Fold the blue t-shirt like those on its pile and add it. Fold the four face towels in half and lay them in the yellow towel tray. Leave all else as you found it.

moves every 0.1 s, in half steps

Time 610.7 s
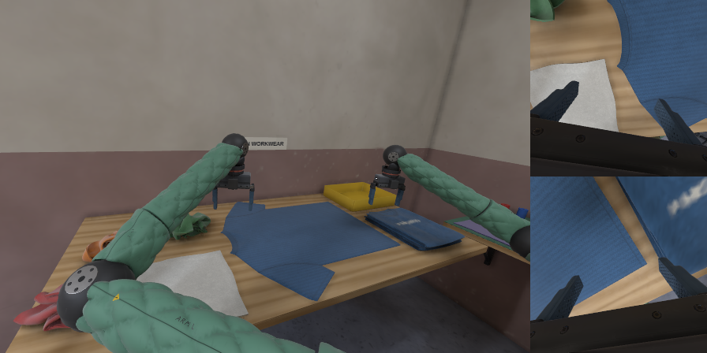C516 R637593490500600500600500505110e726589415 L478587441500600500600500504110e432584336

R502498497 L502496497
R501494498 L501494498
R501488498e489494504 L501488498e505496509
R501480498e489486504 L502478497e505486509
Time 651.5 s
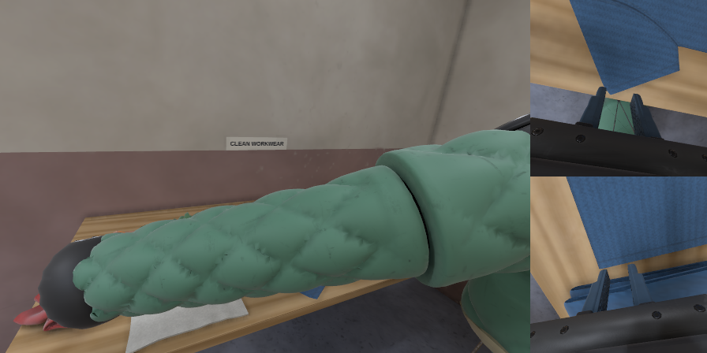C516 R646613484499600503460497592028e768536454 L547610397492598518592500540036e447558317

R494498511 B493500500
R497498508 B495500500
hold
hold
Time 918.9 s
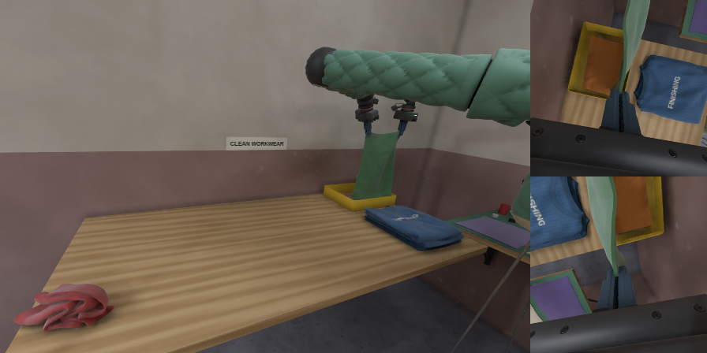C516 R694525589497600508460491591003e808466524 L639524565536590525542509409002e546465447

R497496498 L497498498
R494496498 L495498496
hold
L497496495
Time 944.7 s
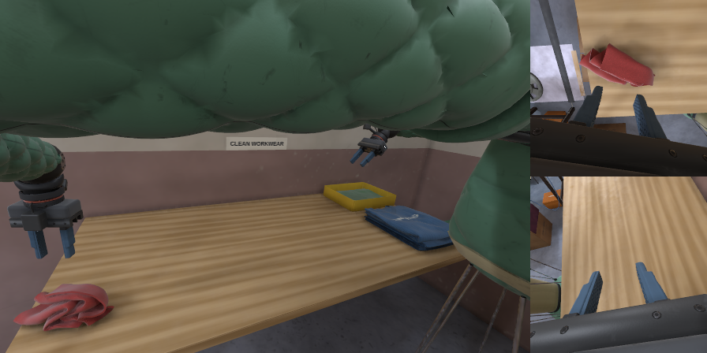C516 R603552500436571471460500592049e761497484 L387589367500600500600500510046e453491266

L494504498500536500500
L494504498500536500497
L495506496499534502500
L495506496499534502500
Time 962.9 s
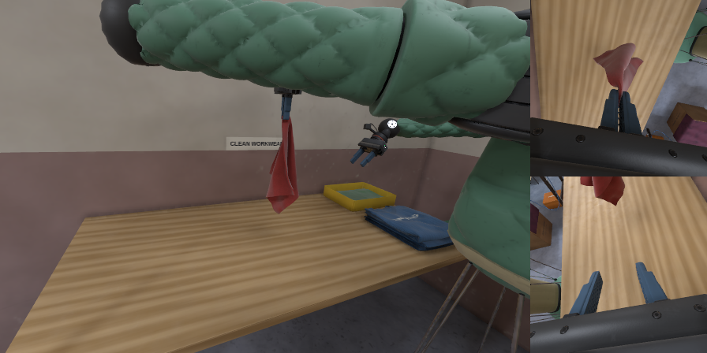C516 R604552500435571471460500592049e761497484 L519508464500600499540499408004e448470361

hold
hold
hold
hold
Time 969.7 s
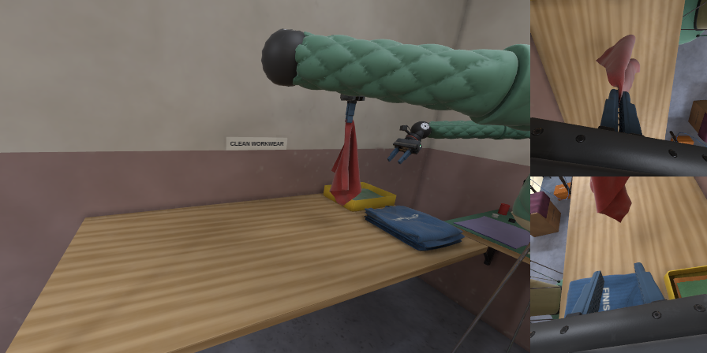C516 R658551527435568466454501589045e817500519 L586509494500600500508500400004e513471393

R473496486498494503500 L505498497500526500500
R473496486498496503500 L505498497502526501500
R473496486499496502496 L507496498502526501500e504502514
R474494487499496502500 L508496496500526500500
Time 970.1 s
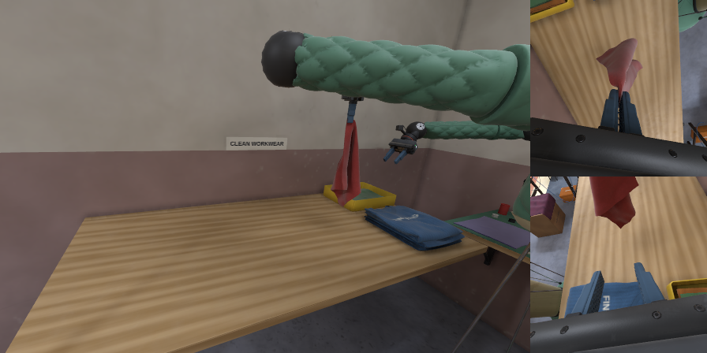C516 R652551524436567462451501587041e811501522 L587509494499600500488500401004e513471393

R476496486498496503500 L508496496500526500500
R474496484499494504500 L508496496500526500500
R473496486499494504500e463512514 L508496496500526500500
R474496487498496503500e463508514 L507498498500526500500
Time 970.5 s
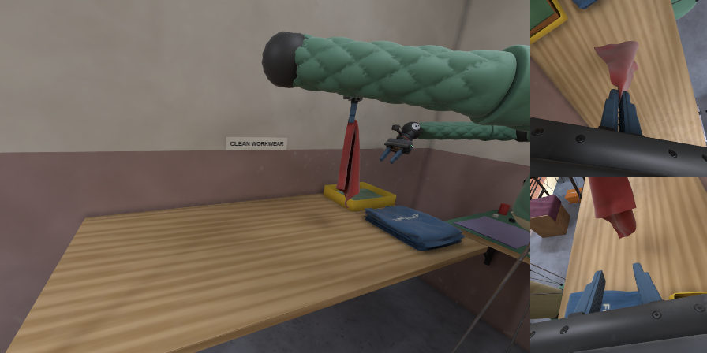C516 R646551522435564459447501585041e806503525 L588508494500600500469500405004e513472394

R473496486498496503496 L507498498501526498500
R474496484500496503500 L508496496501526498500
R476496486500496503500 L508496496500526500500
R474496484498494503500 L508498496500526500500e504500514
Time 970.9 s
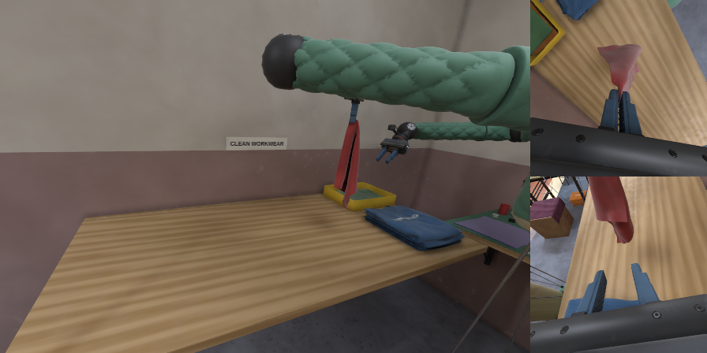C516 R640550519436563456445501583037e801504527 L590509494500600500451500413004e513473395

R474496487498494503500 L508498496500526500500
R474496487499496504500 L507496498500526500500
R474496487499496504496 L507496498500526500500
R474496487498496503500 L508496496500526500500
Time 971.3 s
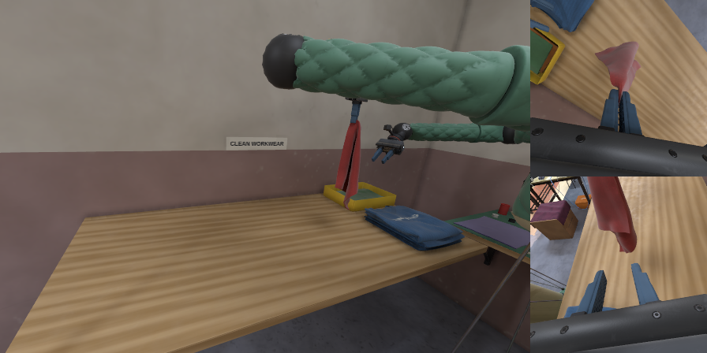C516 R634550516436560453441501581037e795507528 L591509494500600500434500424004e513473396

R476496486498496503495e464510510 L508496496500526500500
R474496484499496504500e465514508 L507498498500526500500
R476496486499496504500e464518507 L507498498500524500500
R476496486498496503500 L510496497501524498500
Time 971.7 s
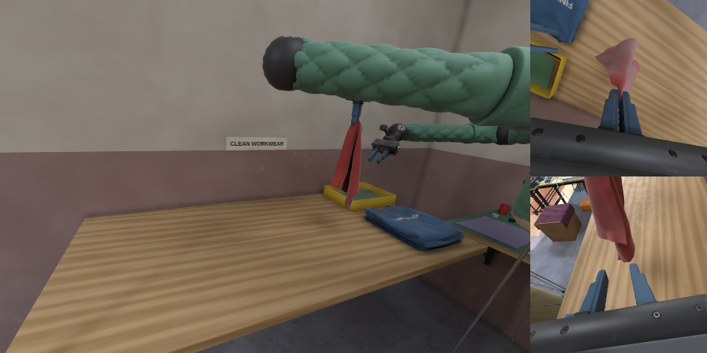C516 R628550514436558450439500579032e789509530 L592509494500600500421500438004e514473397

R476496488498496503500 L510496497501526498500
R482496491500496503497 L507496498502522501500
R487496490500498503500 L507496498502514501500
R495496493 L507496498500508500500
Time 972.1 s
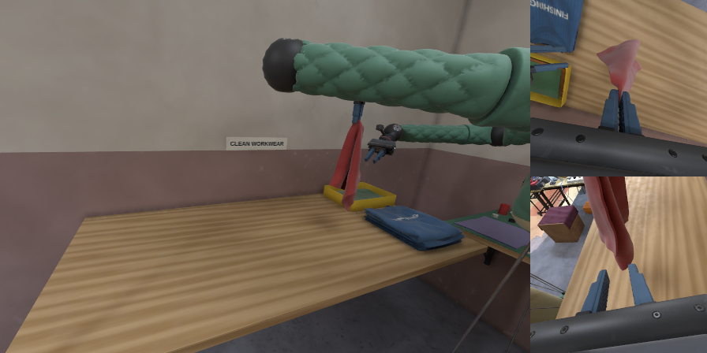C516 R623550512436556447436500577029e784511531 L593509493500600501413500451004e514474397

hold
hold
hold
hold
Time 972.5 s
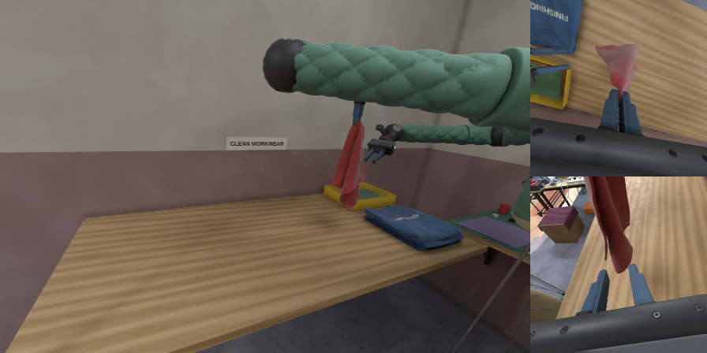C516 R623550512436556447437500577029e784511531 L593509493500600500412500453004e514474397

hold
R500498500 L506496499
hold
hold
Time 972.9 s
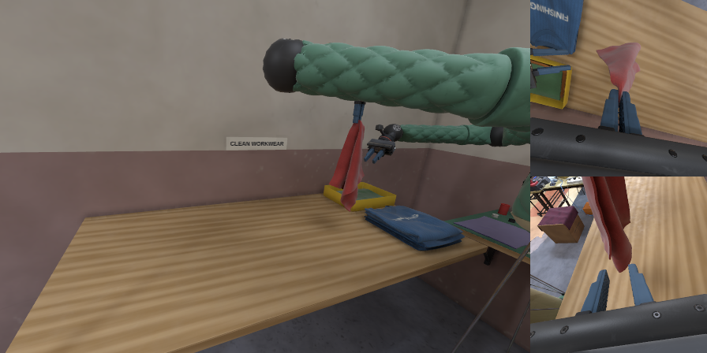C516 R622550512436556447437500577029e784511531 L593509494500600500412500452004e514474398

L504496498
hold
hold
hold
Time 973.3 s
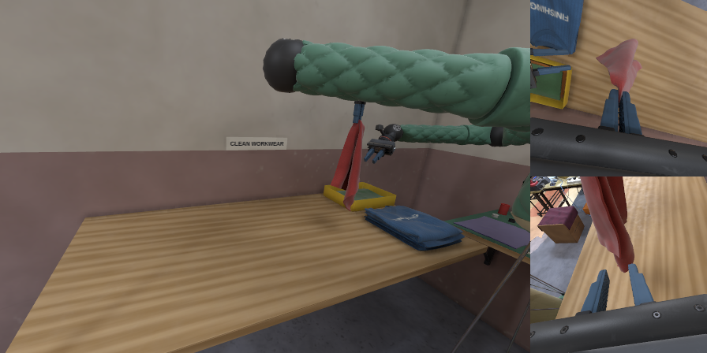C516 R622550512436556448437500577029e784511531 L594509494500600500412500452004e514474398

hold
hold
hold
hold
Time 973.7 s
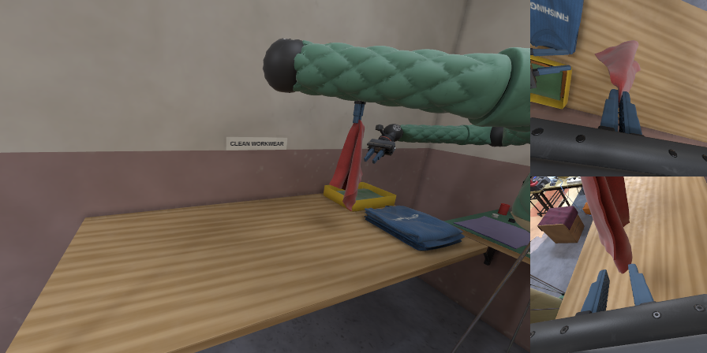C516 R622550512436556448437500577029e784511531 L594509494500600500412500452004e514474398

hold
hold
hold
hold
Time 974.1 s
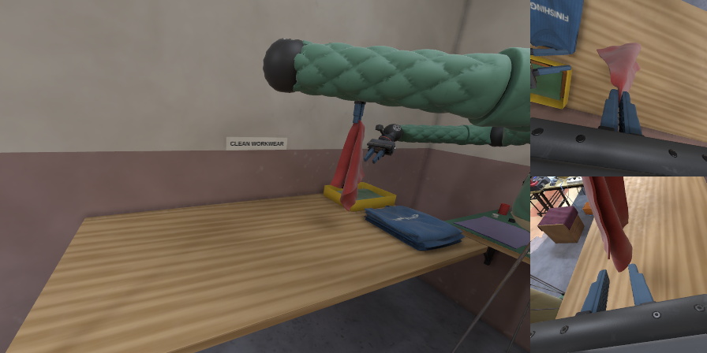C516 R622550512436556448437500577029e784511531 L594509494500600500412500452004e514474398

hold
hold
hold
hold
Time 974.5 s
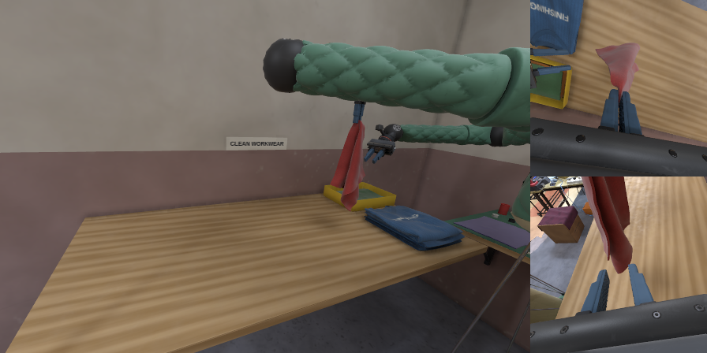C516 R622550512436556448437500577029e784511531 L594509494500600500412500452004e514474398

hold
hold
hold
hold
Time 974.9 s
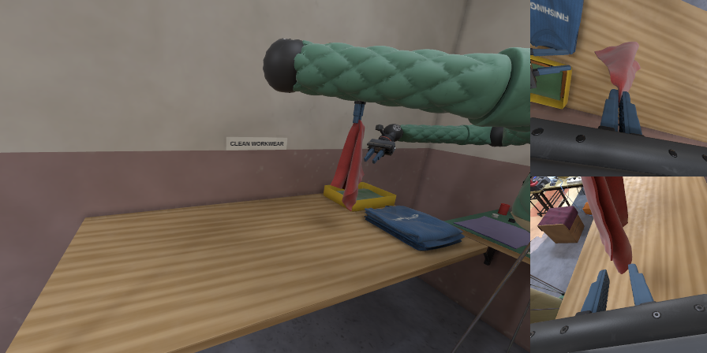C516 R622550512436556448437500577029e784511531 L594509494500600500412500452004e514474398

hold
hold
hold
hold
